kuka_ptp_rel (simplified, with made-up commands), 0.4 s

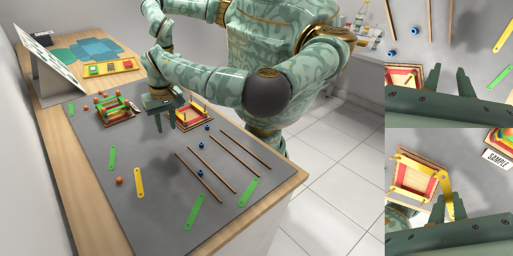R joints 110 39 -99 121 -116 101 4, 410 -134 124, 0 0 -100, 73 -68 0, 17. L joints 101 24 -93 94 125 -106 13, 499 78 102, -1 0 -100, 100 -1 -1, 33. Torso joints 280. Base. Camera 665 624 550, -33 -70 -63, -90 44 -2

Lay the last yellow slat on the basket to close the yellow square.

R: PTP_REL {A1 -3.56, A2 -3.54, A3 3.27, A4 2.96, A5 -2.83, A6 1.99, A7 24.72}
R: GRIP(9.0)
L: PTP_REL {A1 -3.47, A2 0.13, A3 4.04, A4 -18.02, A5 -1.96, A6 -2.72, A7 -21.10}
